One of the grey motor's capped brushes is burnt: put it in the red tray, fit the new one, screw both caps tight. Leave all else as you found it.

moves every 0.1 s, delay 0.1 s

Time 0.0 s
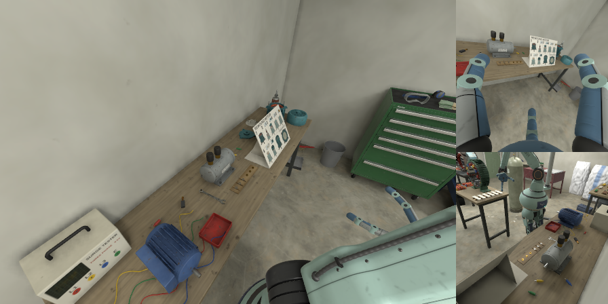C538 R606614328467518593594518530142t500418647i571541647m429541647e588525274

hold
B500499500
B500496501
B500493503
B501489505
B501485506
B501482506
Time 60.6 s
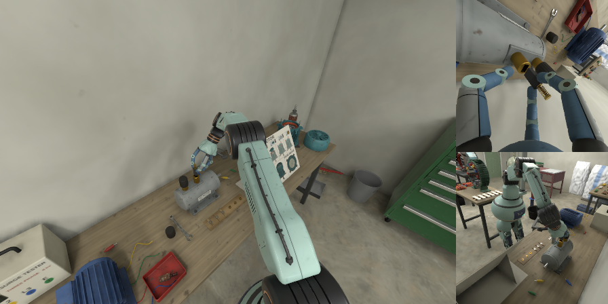C538 R463647413451578461443437447037t500457647i516510649m485509648e511569358

R498504502500496495500
R498506502500497497500
R499506501500498499500
R500506500
R500506500
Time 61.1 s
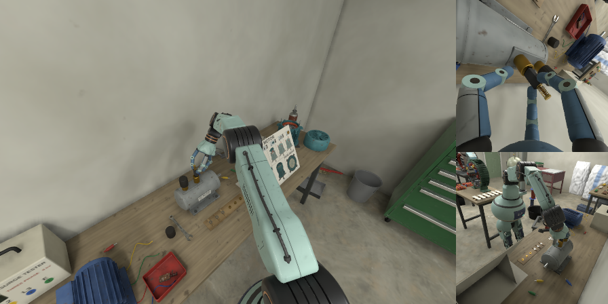C538 R463650414456580459443440444037t500457647i516510649m485509648e509574359

R500508500
R500510500
R500511500
R500510500
hold
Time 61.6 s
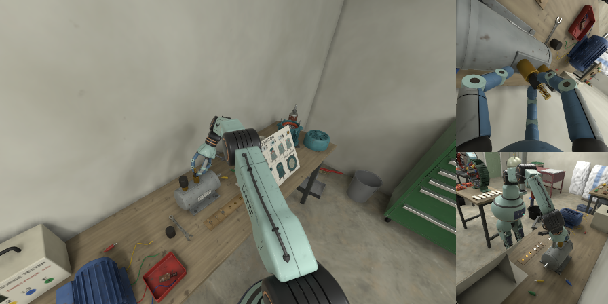C538 R463655414456580458443440444037t500457647i516510649m485509648e509577359

R500501500
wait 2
Ri504502499m496502499
hold
Ri504502499m496502499
Ri505503500m495503500
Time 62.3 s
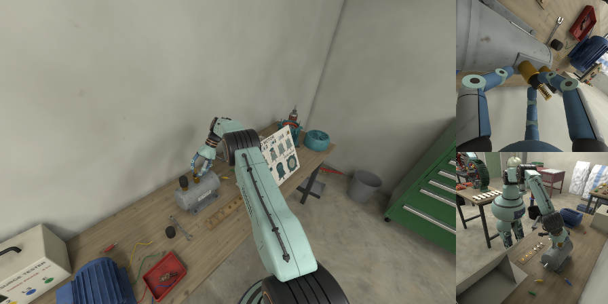C538 R463655414456580459443440444040t500457647i518511648m482510648e509577360

Ri505503500m495503500
Ri505503500m495503500
Ri505502499m495503499
Ri504502499m495503499
hold
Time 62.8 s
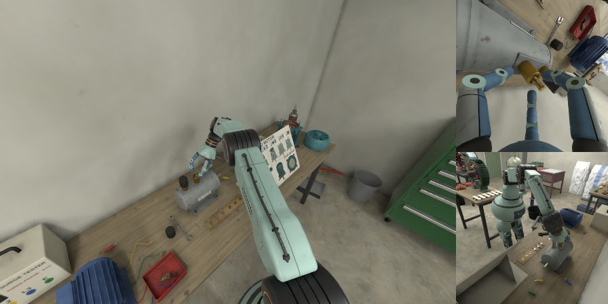C538 R463655414456580459443440444050t500457647i524514647m476514647e509577360

Ri502501500
hold
hold
R502494502t500505500i504502500m497502500
R505485505
R510471508t500505500
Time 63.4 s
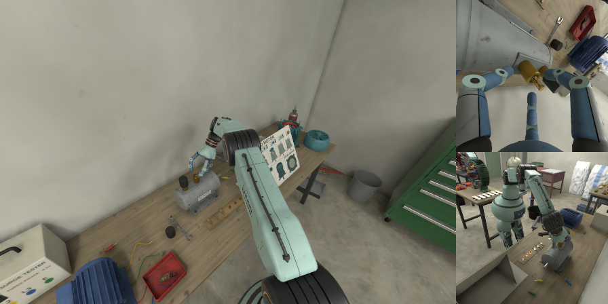C538 R463654414456580459443440444055t500458647i528516647m472516646e509577360

R512463506500499498500t500504500
R508469489502496495500
R501483468504492493500
R494498452506489492500
R489509445508486493500
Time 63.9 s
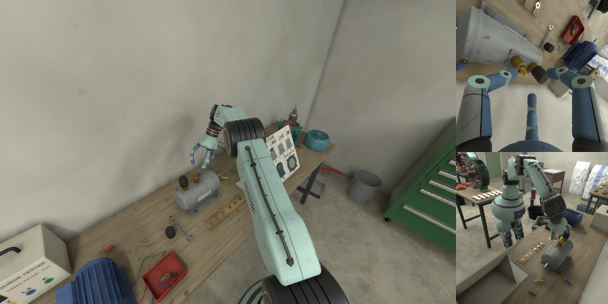C538 R467640410464584459443445439055t500464647i531518647m469518646e509563354

R485514443510482494500
R481517443512479495500
R474519445516473496500
R468521449518468497500
R462525456519467498500
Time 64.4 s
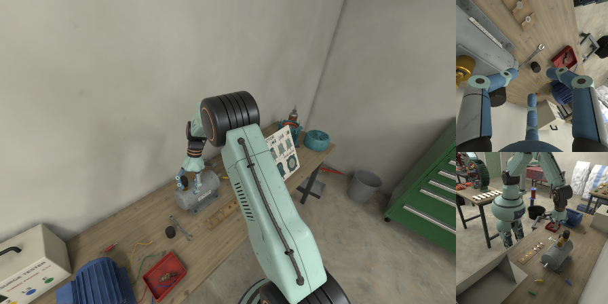C538 R457649380486595470466467412055t500464647i531518647m469518646e498540335

R459530463517469498500
R459537469514473499500
R463543474511478499500
R474546482508486500500
R484544490505493500500
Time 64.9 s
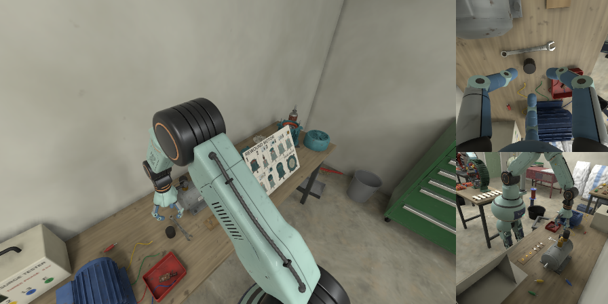C538 R437667361500600496518496402055t500464647i531518647m469518646e479542322

R493534496502497500500
R498521499
R500510500500500501500
R501503500
hold
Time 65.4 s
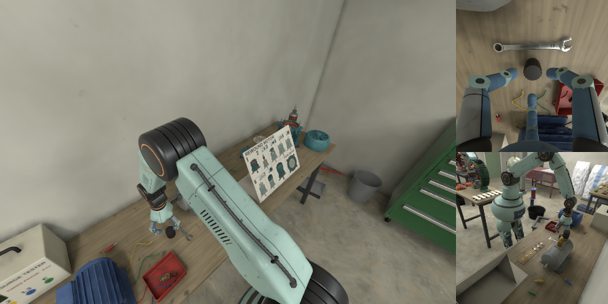C538 R432683359500600500525500403055t500464647i531518647m469518646e472551324

hold
hold
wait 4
R500506500
R501513500
R501517500
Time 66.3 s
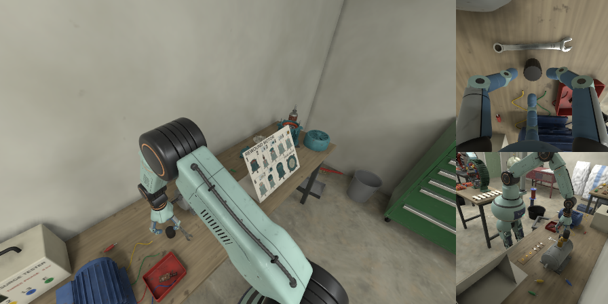C538 R432683359500600500524500403055t500464647i531518647m469518646e472552324

R501518500
R500516500
R500512499
R500506499
hold
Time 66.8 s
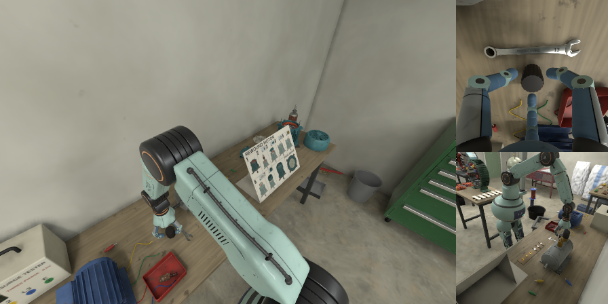C538 R432692359500600500524500403055t500464647i531518647m469518646e469558326

hold
Rt500505500i495498500m504498500
hold
Rt500505500i495497500m504498500
Rt500505500i495497500m504498500
Rt500505500i496497500m504498500
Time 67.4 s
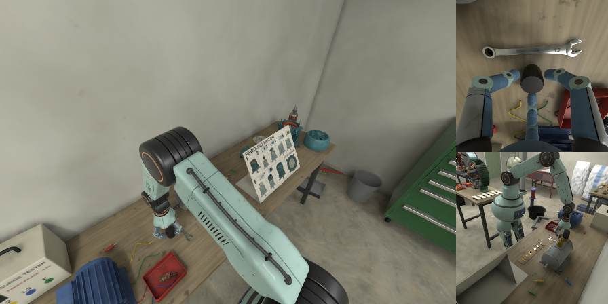C538 R432692359500600500524500403046t500469647i527516647m473516646e469558327

Rt500505500i495497500m504497500
Rt500505500i495497500m504497500
Rt500500499i499500500m501499500
Rt500511495i486492493m513493494
R500501500t500522490i474484484m526485485
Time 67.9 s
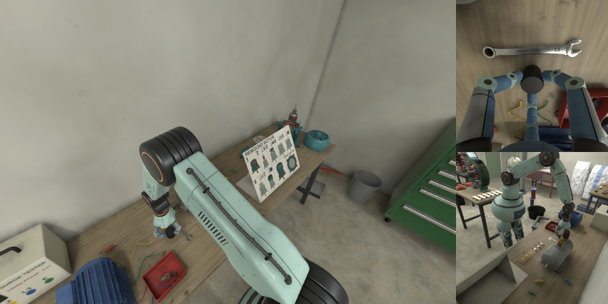C538 R432692359500600500524500403038t500474647i523514648m476514647e469558327

R500500500t500529485i466479476m534480477
R500494500t500523489i473484483m527484484
R500488500t500519491i476486486m524486487
R500486500
R500486500
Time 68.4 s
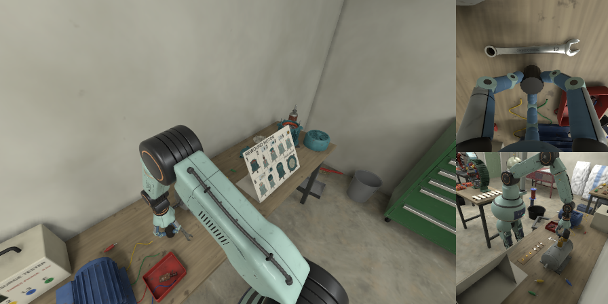C538 R432690359500600500524500403034t500475646i521512646m478513646e470556326

R500492500
hold
R500500501
hold
hold
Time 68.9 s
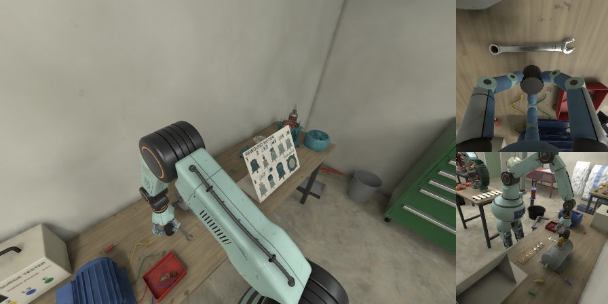C538 R432686359500600500524500403034t500475646i521512646m478513646e471553325

hold
R500492500
R500483500
R503469502499500499500
R509457505498501498500m523485486
R520451514497502498500
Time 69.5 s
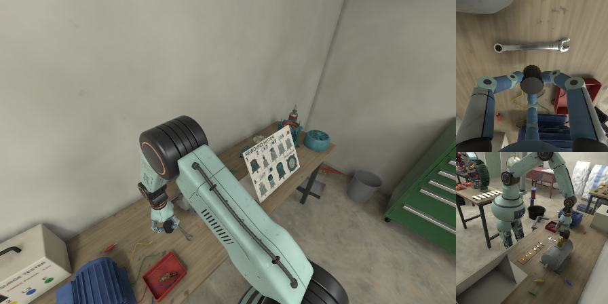C538 R433679359500600500524500403034t500475646i521512646m478513646e474548323

R530453522496502497500t500522490i473484484m527483484
R536457529496503497500t500525488i470482481m530482481
R537460533497504497500t500528486i468481478m533480478
R532461539499504498500
R525463544502504500500m532480478
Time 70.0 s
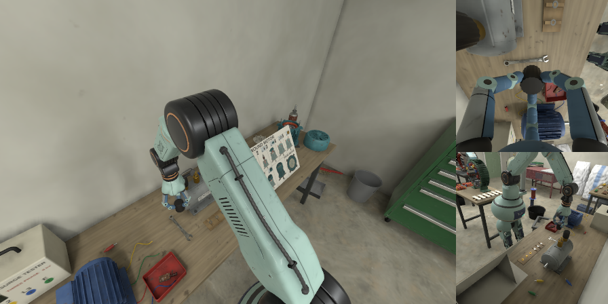C538 R449654371504600494519493402033t500476646i521512646m478513646e488536323

R518465548503503501500
R512467552503503502500
R508474556503503502500
R506484557503502502500t500525487i470482480m530481480
R504512541502501501500t500526486i469482479m531480479
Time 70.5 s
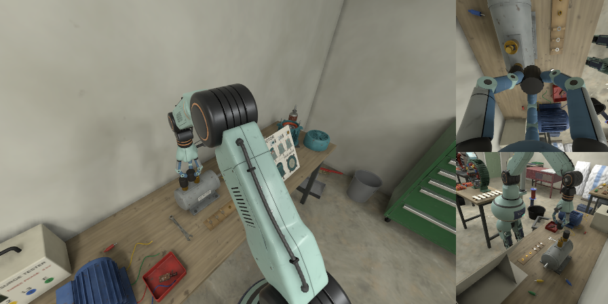C538 R459635398501600498513498401033t500476646i521512646m478513646e497537331

R502536523t500527486i468481478m532479478
R500541510
R499531502
R500520499
R500511499t500522489i474484484m527483484
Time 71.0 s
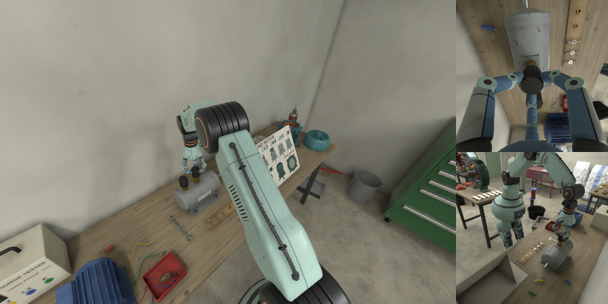C538 R460649411500600499512499401033t500476646i520512646m478513646e495549341

R500506499t500519491i477486487m524485486
Rt500522489i474484484m527483483
R500503499500500500500t500525487i471482481m530482480
Rt500528485i468481478m533480478
R501503499500501500500
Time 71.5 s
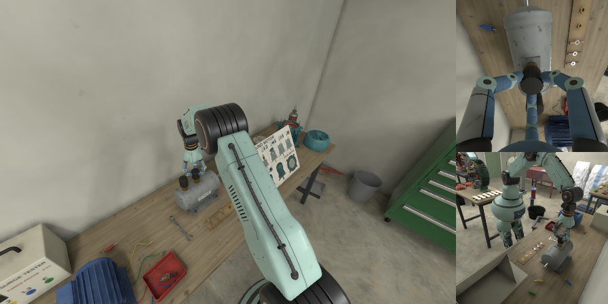C538 R460651411500600500512500401033t500475646i520512646m478513645e495550341

R501503499500506500500
R500503499500512500500t500527486
R500503499499524500500
R500503499499536499500
R500503499500547499500
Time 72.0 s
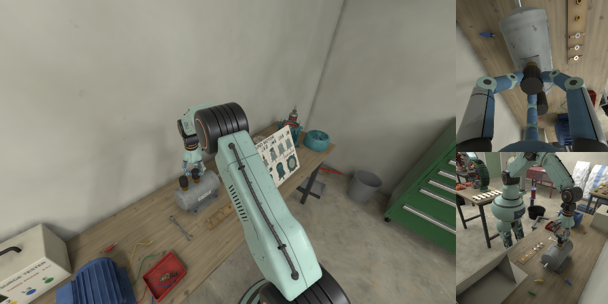C538 R460651411499600500492500400033t500476646i521512646m478513645e495550341

R500503499500554500500
R500503499500559500500
R500503499500559500500
R500503499500559500500
R500503499499560500500
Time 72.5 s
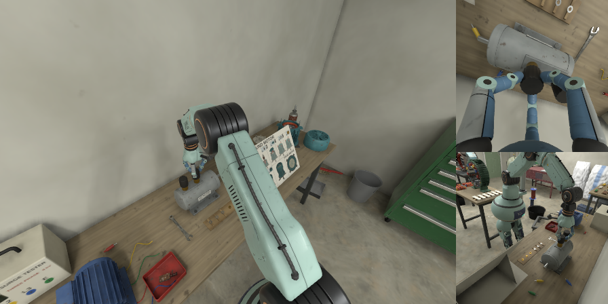C538 R460651411500600501412500452033t500476646i521512646m478513645e495549341

R500503499499560500500
R500503499500560499500
R499503499500560499500
R499503499500560500500
R500503500500559500500
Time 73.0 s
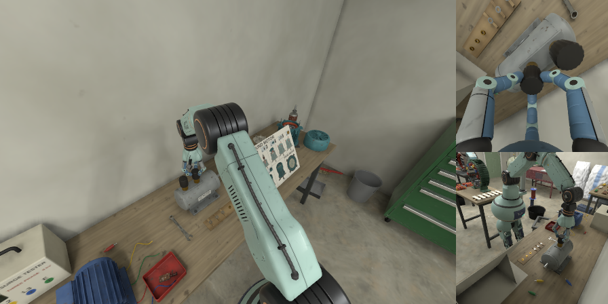C538 R460651411500600501419500558033t500476646i521512646m478513645e494550341

R500503500500559500500
R500503500500560500500
R500503500500560500500
R500503500500559500500
R500503500500560500500
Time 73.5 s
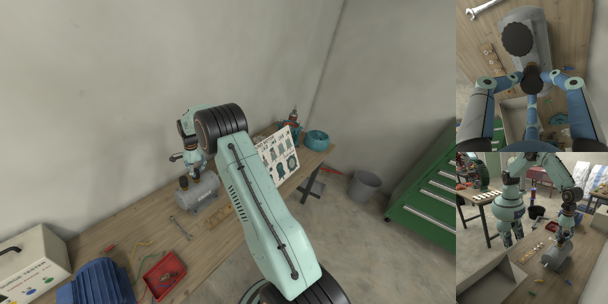C538 R459651411500600501516500599033t500476646i521512646m478513645e494550341

R500503500500560500500m531479478
R500503500500559500500
R500503500500559500500
R501503500500557499500
R501503500500546499500
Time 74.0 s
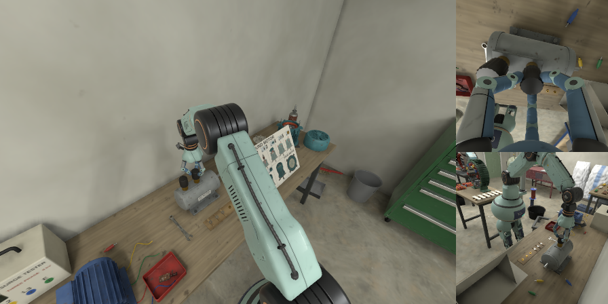C538 R459651411500600501595500530033t500476646i521512646m478513645e494550341

R500503500500532500500
R500503500500518500500
hold
hold
R500503500499499500500t500521490i475485485m525483485
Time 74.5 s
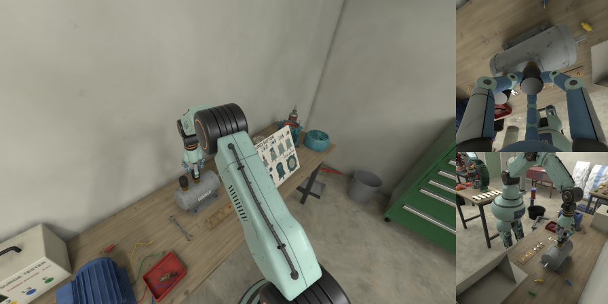C538 R460651411500600501598500479033t500476646i520512646m478513645e494550342

R500503500499498500500t500507497i491495496m509494496
R500503499500497500500t500499500i501500500m499500500
R500503499500494500500t500497500i503501500m498502500
R500503499500483500500t500496500i504502500m497503500
R500502500500469500500t500495500i506503500m496503500
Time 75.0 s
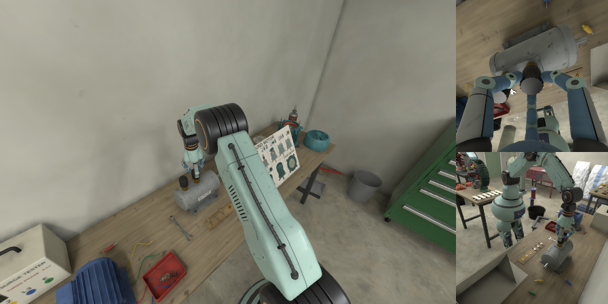C538 R460652411500600500599500485038t500473646i522513646m476513646e494550342

R500499500500455500500t500495501m497502501
R500499500500446500500t500497501
R500499500500443500500
R500500500500441500500
R500500499499441500500
